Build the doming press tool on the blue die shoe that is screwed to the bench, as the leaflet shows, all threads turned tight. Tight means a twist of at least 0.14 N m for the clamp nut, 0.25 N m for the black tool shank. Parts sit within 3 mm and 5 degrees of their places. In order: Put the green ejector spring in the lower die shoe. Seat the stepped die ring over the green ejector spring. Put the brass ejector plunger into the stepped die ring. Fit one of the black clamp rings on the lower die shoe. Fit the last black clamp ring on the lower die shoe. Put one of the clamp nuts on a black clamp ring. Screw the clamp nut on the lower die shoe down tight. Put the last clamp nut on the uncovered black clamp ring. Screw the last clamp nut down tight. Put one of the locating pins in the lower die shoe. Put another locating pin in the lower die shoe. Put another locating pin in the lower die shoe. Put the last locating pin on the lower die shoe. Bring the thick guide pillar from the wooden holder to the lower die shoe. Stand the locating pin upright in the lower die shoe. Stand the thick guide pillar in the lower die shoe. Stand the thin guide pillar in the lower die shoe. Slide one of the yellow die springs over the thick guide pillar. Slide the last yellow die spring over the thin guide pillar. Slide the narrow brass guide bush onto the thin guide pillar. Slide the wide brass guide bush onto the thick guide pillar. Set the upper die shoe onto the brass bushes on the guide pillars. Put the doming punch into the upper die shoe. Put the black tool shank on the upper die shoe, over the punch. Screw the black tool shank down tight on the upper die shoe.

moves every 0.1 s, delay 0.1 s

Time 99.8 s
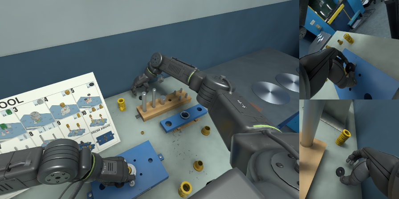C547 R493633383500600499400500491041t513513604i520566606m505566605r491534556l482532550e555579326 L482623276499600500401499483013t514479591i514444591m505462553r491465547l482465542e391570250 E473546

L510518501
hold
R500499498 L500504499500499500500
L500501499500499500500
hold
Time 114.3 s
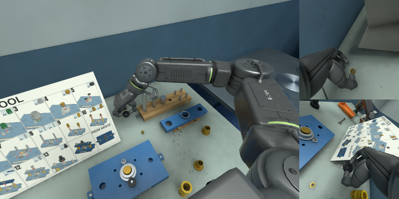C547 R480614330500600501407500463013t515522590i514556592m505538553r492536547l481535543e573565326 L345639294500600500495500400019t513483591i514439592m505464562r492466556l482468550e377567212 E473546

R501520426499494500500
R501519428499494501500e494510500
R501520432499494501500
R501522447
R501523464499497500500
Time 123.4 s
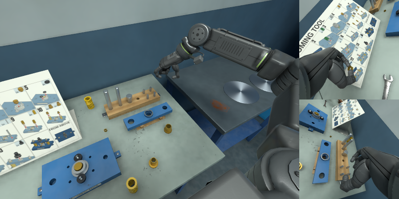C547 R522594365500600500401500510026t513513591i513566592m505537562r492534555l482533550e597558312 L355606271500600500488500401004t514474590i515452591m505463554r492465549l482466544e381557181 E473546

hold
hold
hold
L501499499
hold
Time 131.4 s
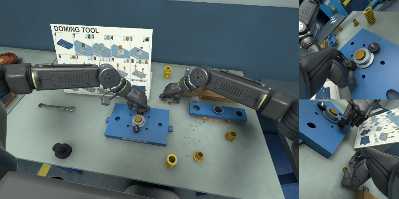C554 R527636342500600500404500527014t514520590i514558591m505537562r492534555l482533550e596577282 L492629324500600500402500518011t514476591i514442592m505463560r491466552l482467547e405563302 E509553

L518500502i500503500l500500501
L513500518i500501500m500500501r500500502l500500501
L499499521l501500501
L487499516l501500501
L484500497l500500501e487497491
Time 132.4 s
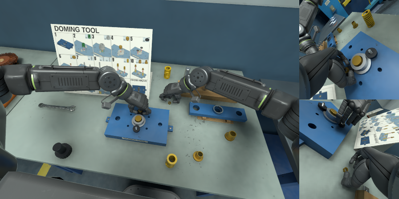C554 R527636342500600500404500527014t514520590i514558591m505537562r492534555l482533550e597577282 L494629322500600500402500518009t514476591i515445592m505463562r491466555l482467550e405563303 E509553

L499500522
L487500515t497497499i500499500
L483500495
L487499479
L501499475i500501500
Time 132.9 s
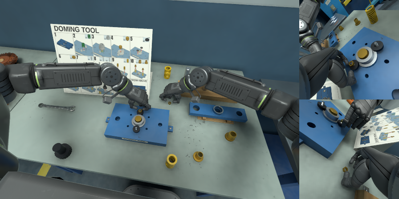C554 R527636342500600500404500527014t514520590i514558591m505537562r492534555l482533550e596577282 L492629326500600500402500517011t514476590i514442592m505463562r491467555l482467550e406564303 E509553

L513500483
L517499502i501507498e516499512
L514499519i500502499
L499499522
L487499515i500499500
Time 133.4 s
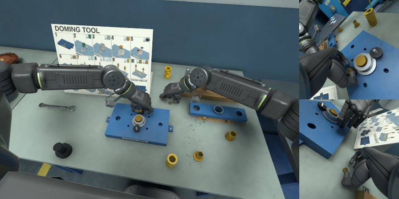C554 R527636342500600500404500527014t514520590i514558591m505537562r492534555l482533550e597577282 L496629325500600500402500517012t517479591i515446591m505463562r491467555l482467550e408564304 E509553

L483500496
L487500479
L501499476
L515500483i500502500
L518500502
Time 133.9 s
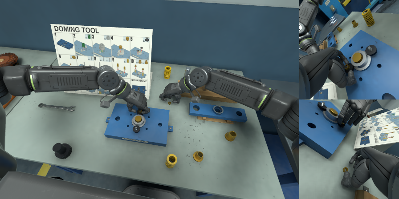C554 R527636342500600500404500527014t514520590i514558591m505537562r492534555l482533550e597577282 L492629322500600500402500517010t514476590i514444591m505463562r491467555l482467550e404564302 E509553

L514500518e518500513
L499499522
L487499516
L484500497t497497499
L487499480t499499500
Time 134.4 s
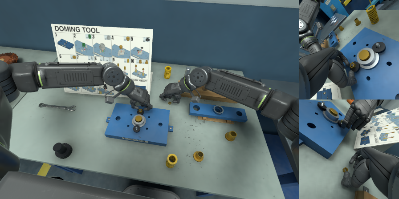C554 R527637342500600500404500527014t514520590i514558591m505537562r492534555l482533550e596577282 L494629327500600500402500518009t514476590i514445592m505463562r491467555l482467550e408564304 E509553

L501499475
L513500482t501500500i501505498
L517500502i501506498
L513500519i500502499
L499499522
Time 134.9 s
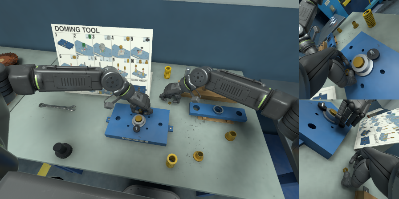C554 R527636342500600500404500527014t514520590i514558591m505537562r492534555l482533550e597577282 L496629323500600500402500518009t516477591i515445591m505463562r491467555l482467550e407564303 E509553

L487499515t496498500
L484500496i500499500e487498491
L487499479e486496490
L501499476e495496497
L514500483i500502500e508499506
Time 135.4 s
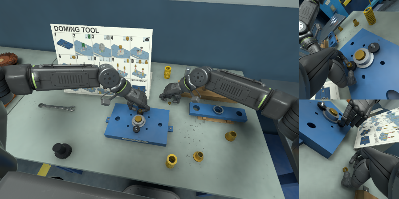C554 R527636342500600500404500527014t514520590i514558591m505537562r492534555l482533550e596577282 L492629324500600500402500517011t514476591i514442592m505463562r491467555l482467550e405564302 E509553

L518500503
L514500519
L499499522
L487500514t498497499
L484500495
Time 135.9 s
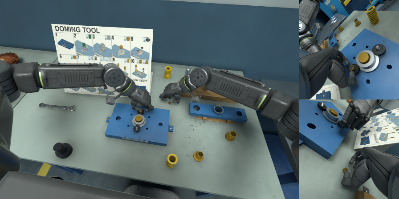C554 R527636342500600500404500527014t514520590i514558591m505537562r492534555l482533550e597577282 L496629327500600500402500518010t515477591i514445592m505463562r491467555l482467550e409564304 E509553

L487499479
L501499475
L513500483i501505498e507497506
L517500502i501506497
L513499519i500502499
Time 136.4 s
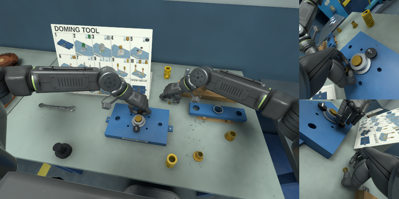C554 R527636342500600500404500527014t514520590i514558591m505537562r492534555l482533550e597577282 L494629322500600500402500518009t514476590i514445592m505463562r491467555l482467550e405564302 E509553

L499499522
L487499516i500499501
L484500496
L487499479
L501499475
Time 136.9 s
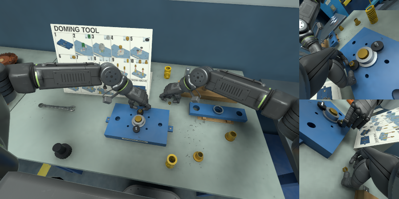C554 R527636342500600500404500527014t514520590i514558591m505537562r492534555l482533550e596577282 L492629326500600500402500517010t514476590i514442593m505463562r491467555l482467550e406564303 E509553

L513500483i501505498
L517500502i501507498
L514500518i500502499
L503500515e508499506
L495499504i500499500
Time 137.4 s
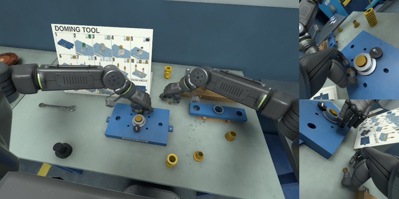C554 R527636342500600500404500527014t514520590i514558591m505537562r492534555l482533550e597577282 L496629325500600500402500517012t517479591i515446591m505463562r491467555l482467550e408564304 E509553

L493500496
Lt499498500
L497499496t500499500
hold
Lt501501500
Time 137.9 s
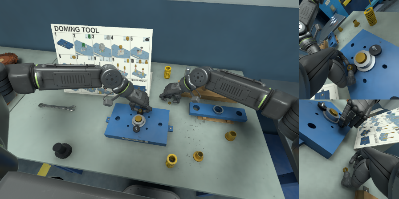C554 R527636342500600500404500527014t514520590i514558591m505537562r492534555l482533550e597577282 L494629325500600500402500518008t514475590i515445591m505463562r491467555l482467550e407563303 E509553

hold
L498499503
L494499509
L491499505
L491499491
L499499480
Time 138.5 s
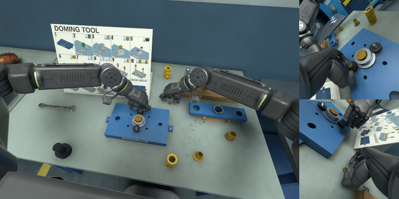C554 R527636342500600500404500527014t514520590i514558591m505537562r492534555l482533550e596577282 L493629326500600500402500518009t515476590i515445591m505463562r491467555l482467550e406564303 E509553

R500499499 L511500480
L517500492i501504499
L517500512i500502500
L506500522
L492499520
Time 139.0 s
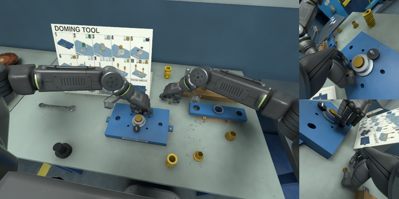C554 R527636342500600500404500527014t514520590i514558591m505537562r492534555l482533550e597577283 L496629323500600500402500518010t516477591i515445591m505463562r491467555l482467550e407564304 E509553

L484500506t495497499
L484500486e484496489
L494499476t500499500
L508499476
L516500492i501506498
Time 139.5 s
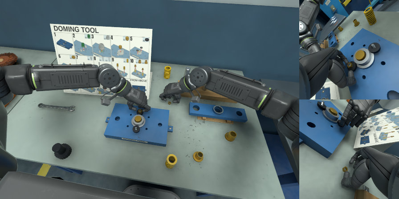C554 R527636342500600500404500527014t514520590i514558591m505537562r492534555l482533550e596577282 L492629324500600500402500517012t514476590i514440593m505463562r491467555l482467550e404563301 E509553

L516500512i501504498
L506500522i500501500
L492499520
L485499506t496497499i500499500
L484500486
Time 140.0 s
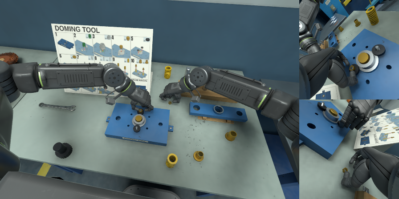C554 R527636342500600500404500527014t514520590i514558591m505537562r492534555l482533550e597577283 L496629327500600500402500517010t516477591i515446592m505463562r491467555l482467550e408564304 E509553

L494499476e490496493
L508500476e502496502
L516499492i501507498
L517499512
L506500522i500501500
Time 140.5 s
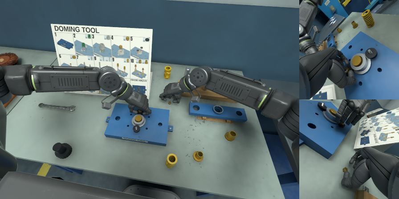C554 R527636342500600500404500527014t514520590i514558591m505537562r492534555l482533550e597577283 L494629322500600500402500518009t514476590i515445591m505463562r491467555l482467550e406563303 E509553

L491500520
L484499506
L484499486i500499500
L494499476
L509499477
